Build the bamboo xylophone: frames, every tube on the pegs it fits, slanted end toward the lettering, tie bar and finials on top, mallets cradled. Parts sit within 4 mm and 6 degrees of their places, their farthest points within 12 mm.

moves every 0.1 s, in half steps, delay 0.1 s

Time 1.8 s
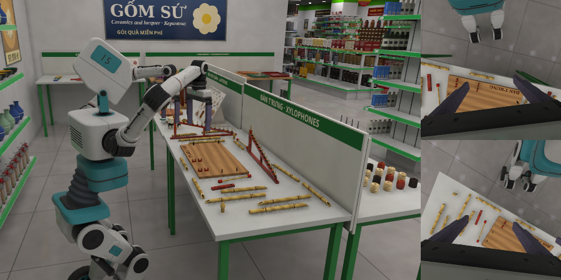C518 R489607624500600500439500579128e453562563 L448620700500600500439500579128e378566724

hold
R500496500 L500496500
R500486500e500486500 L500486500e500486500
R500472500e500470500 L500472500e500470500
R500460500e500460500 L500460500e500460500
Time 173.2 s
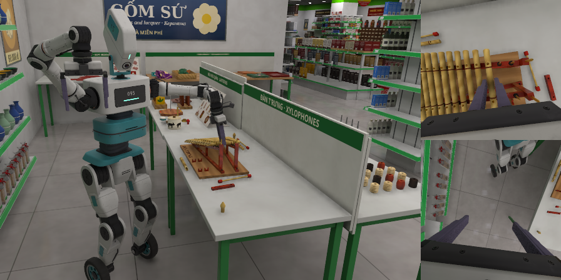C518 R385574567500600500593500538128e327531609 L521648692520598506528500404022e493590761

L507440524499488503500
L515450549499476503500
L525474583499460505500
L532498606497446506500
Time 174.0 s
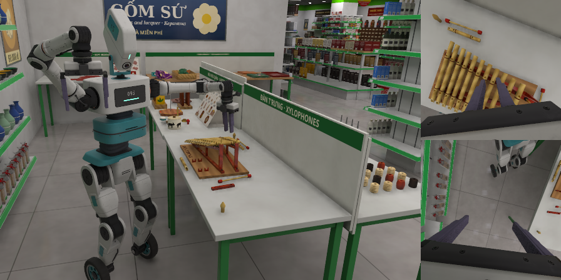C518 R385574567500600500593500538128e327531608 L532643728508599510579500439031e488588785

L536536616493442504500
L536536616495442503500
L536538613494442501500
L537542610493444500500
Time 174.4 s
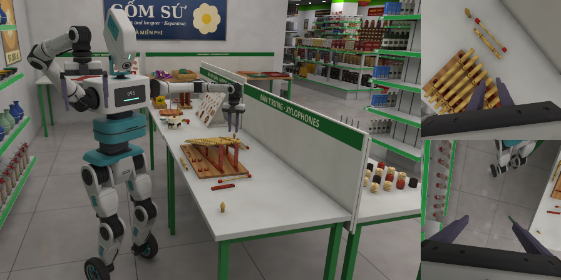C518 R385574567500600500593500538128e327531608 L540651754501600506598500479031e482589797

L536548609493446500500
L536558604493448500500
L530568587495456499500
L523574567497466499500
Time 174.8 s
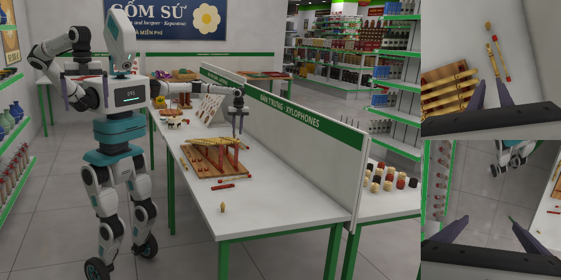C518 R385574567500600500593500538128e327531608 L548664776499600501598501518031e478591802

L513562539499480498500
L506542515501492497500
L502520503
hold
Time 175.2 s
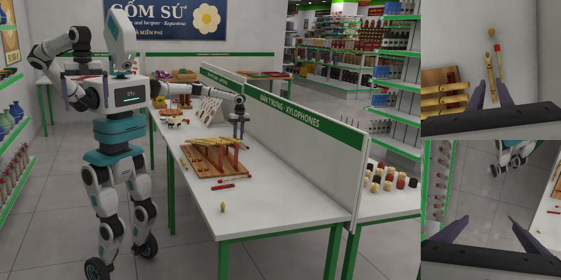C518 R385574567500600500593500538128e327531609 L550674781500600500596500528031e479594801

L500500500500500500500
hold
hold
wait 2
L501508497
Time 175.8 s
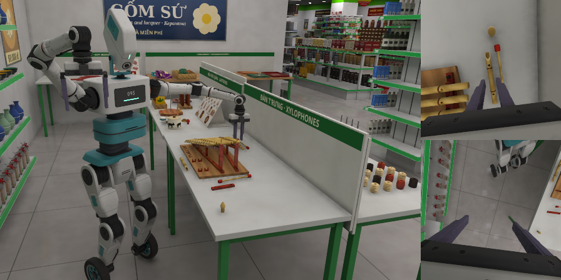C518 R385574567500600500593500538128e327531609 L550674781500600500596500528031e479594801

L502520496e501498495
L501532497
L502536499
L500532500
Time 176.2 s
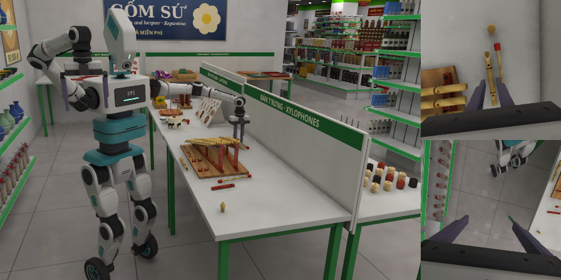C518 R385574567500600500593500538128e327531608 L550679781500600500596500528031e480595799

L500520500
L500510500
hold
hold
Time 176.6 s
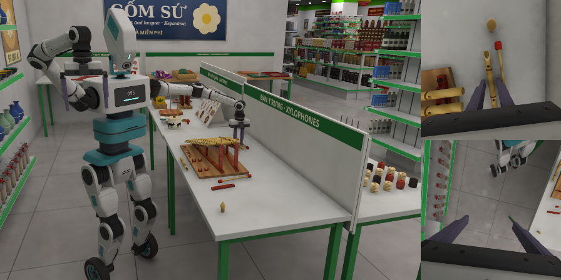C518 R385574567500600500593500538128e327531608 L550683781500600500596500528031e480596799

L500500500499500498469
hold
hold
hold
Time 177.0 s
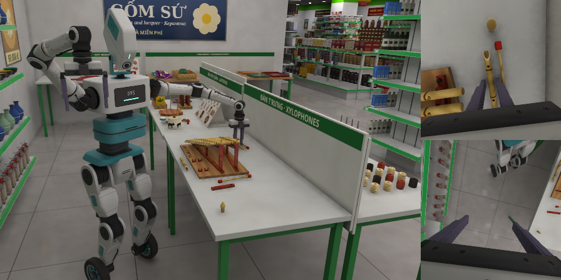C518 R385574567500600500593500538128e327531608 L550683781501600500596500528017e479596799

hold
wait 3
L500484500
L501466497
L497438488500496500500
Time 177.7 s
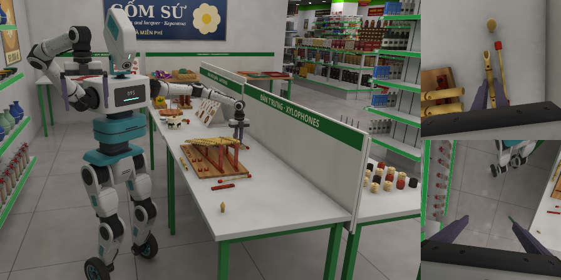C518 R385574567500600500593500538128e327531608 L550680781501600500596500528017e479595800

L492416475501488502500
L487408450501476502500
L480414426498466501500
L476424407498458501500
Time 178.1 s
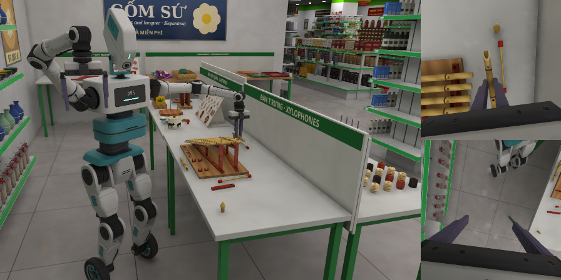C518 R385574567500600500593500538128e327530608 L548662772501600500592499540017e478590802

L474436400499454503500
L472446393501450502500e525490464
L469452388500448500500e527488459
L468458386498448501500
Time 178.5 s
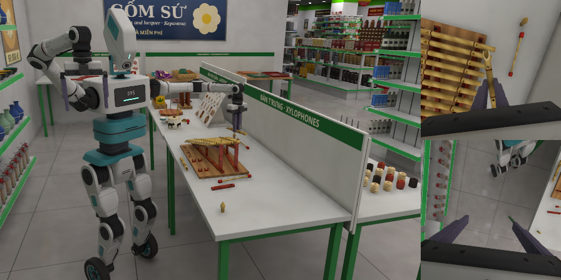C518 R385574567500600500593500538128e327531609 L542649750501600501572499570017e483588795

L468464386498446501500
L470468385498444501500
L470468385498446501500
L467468385498446501500
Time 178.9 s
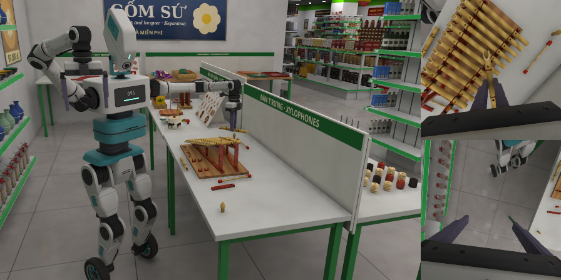C518 R385574567500600500593500538128e327531609 L535641725500600500538500592017e489588780

L469470384500446500500e523486417
L469474384500444500500e516484412
L470480385498446501500e513486407
L473498398498452501500
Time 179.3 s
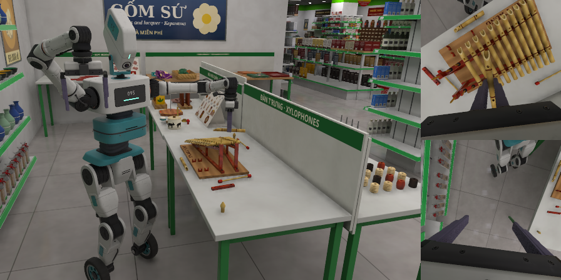C518 R385574567500600500593500538128e327531608 L528635700500600501498499600017e493585761

L478514415499460498500
L486528448499474498500
L494528478497488499500
L500518496498496501500
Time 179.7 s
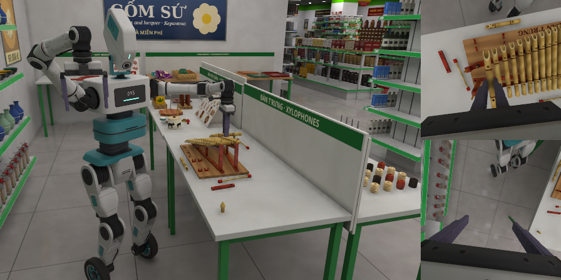C518 R385574567500600500593500538128e327531608 L523638684500600501473499596017e493587751

L500506500
hold
hold
L500512500
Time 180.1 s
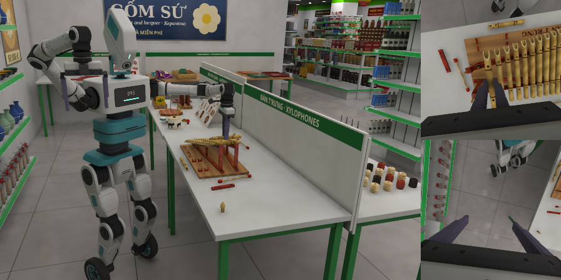C518 R385574567500600500593500538128e327531608 L523639684500600500472500596017e493587751

L501524502
L501532502
L500534500499500498500
L500528500
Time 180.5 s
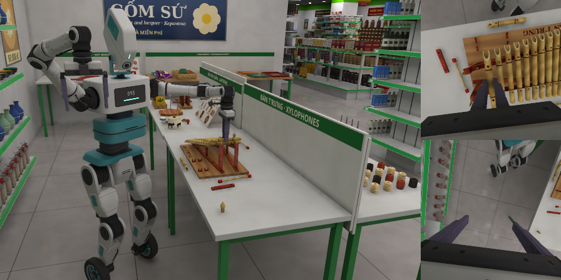C518 R385574567500600500593500538128e327531608 L523645684500600500472500596017e493590752

L500522500
hold
hold
L500500500
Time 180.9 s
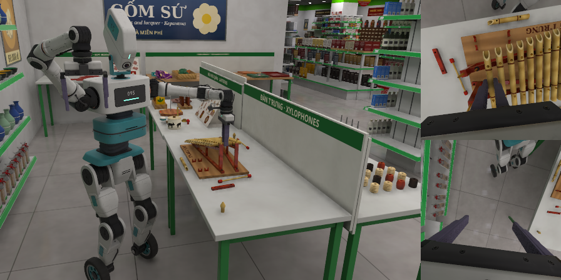C518 R385574567500600500593500538128e327531608 L523649684501600500472501596017e493592752

hold
L501500502500500500510
L501500502500500500505
L500500500
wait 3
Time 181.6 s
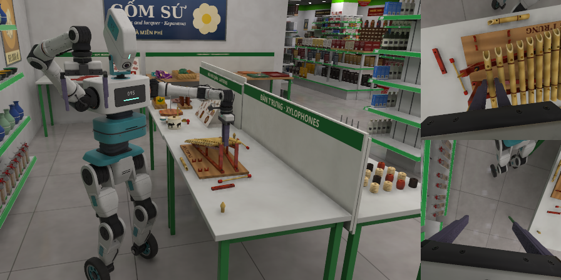C518 R385574567500600500593500538128e327531608 L524649684501600500472501596022e493592752

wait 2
L500474500500500500504
L498446501500502500509
L489430502500508500500e502464499
L474432504501520502500
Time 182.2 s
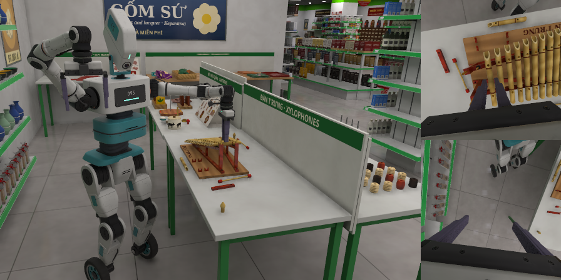C518 R385574567500600500593500538128e327530608 L523639684501600500475501597028e493587752

L448450510500540500500
L424476512500560500500
L407504515502574499500
L397526519501580502500
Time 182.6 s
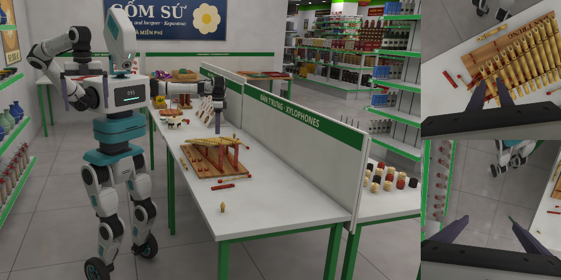C518 R385574567500600500593500538128e327530608 L507633687501600499516500599031e493586758

L395542518501582502500e498518536
L395552518501584502500
L396562517501582502500
L402572515502578503500
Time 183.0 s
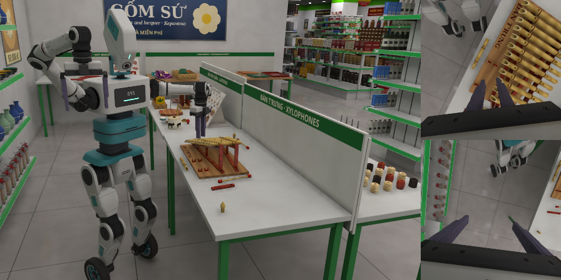C518 R385574567500600500593500538128e327531609 L485643691501600499571500570031e493591764

L414584516501568502500
L425592514501558502500
L445594509501542502500
L464590505501528502500
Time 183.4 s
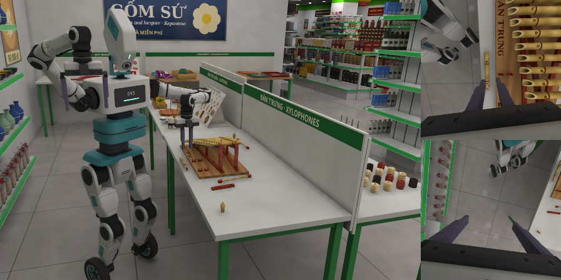C518 R385574567500600500593500538128e327531609 L469663693501600500594500533031e492600765

L481568504498514501500e494524506
L494542501498504501500
L500520500
L499506498500500500500
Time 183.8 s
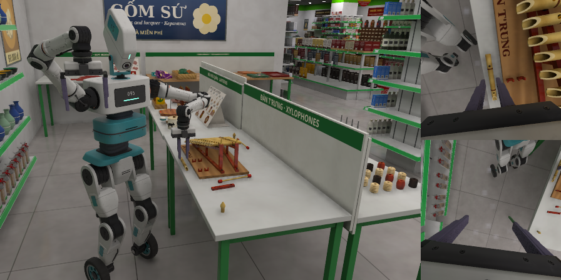C518 R385574567500600500593500538128e327531609 L466674694500600499596500527031e491604765

L500500500
hold
hold
L503508498
L505520497
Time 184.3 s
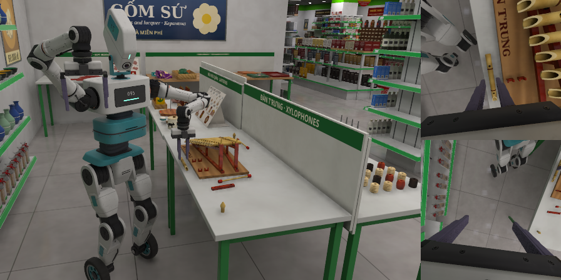C518 R385574567500600500593500538128e327531609 L466674694500600499596500527031e491605765

L504530500
L503536501
L500530500
L500520500
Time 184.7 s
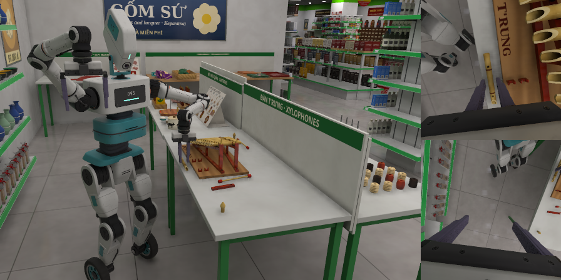C518 R385574567500600500593500538128e327531609 L467681694500600500596500527031e490608765

L501510497
L500504500
hold
L500500500502500499469
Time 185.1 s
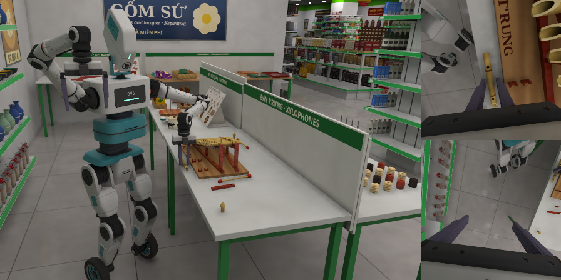C518 R385574567500600500593500538128e327531609 L467682694500600500596500527031e490608765

hold
L500500500500500500500
hold
hold
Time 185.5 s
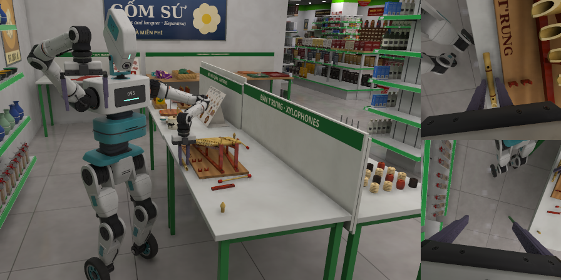C518 R385574567500600500593500538128e327531609 L467683694500600500596500527017e490608765

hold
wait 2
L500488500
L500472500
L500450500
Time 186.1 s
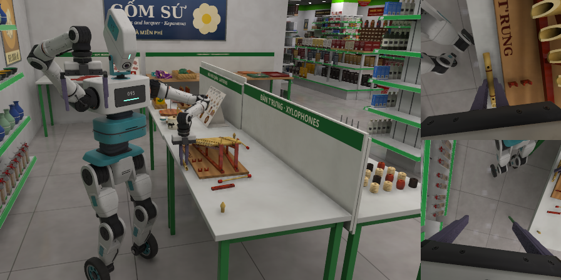C518 R385574567500600500593500538128e327531609 L467681694500600500596500527017e490607765

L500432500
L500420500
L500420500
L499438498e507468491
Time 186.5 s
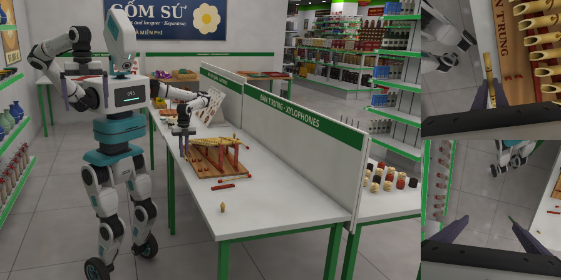C518 R385574567500600500593500538128e327531609 L467665694500600500596500527017e492601765

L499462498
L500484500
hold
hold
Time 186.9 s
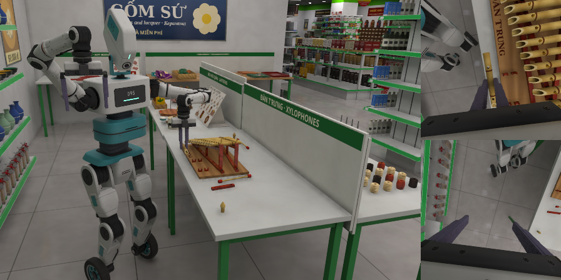C518 R385574567500600500593500538128e327531608 L467658694500600500596500527017e492598764

L500500500
B508500497
B522500492
B536500487
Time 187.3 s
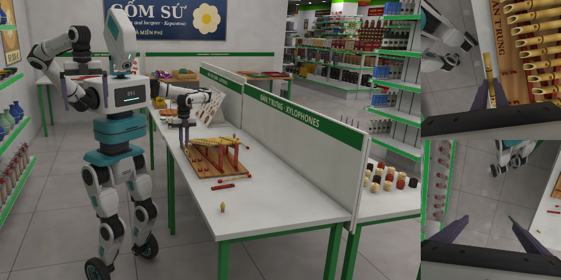C518 R386574565501600500593500537128e329531607 L469658691501600500597499526017e496598760

B548499483
B555499480
B558499479
B557499479
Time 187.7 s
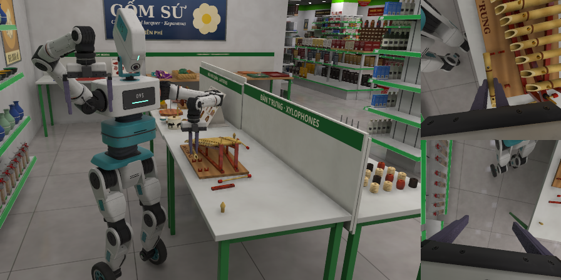C518 R396574549500600500595500531128e341531594 L486658670500600500598500520017e516598738

R498500501 B551499481
R498500501 B541499485
B528499490
B513500495
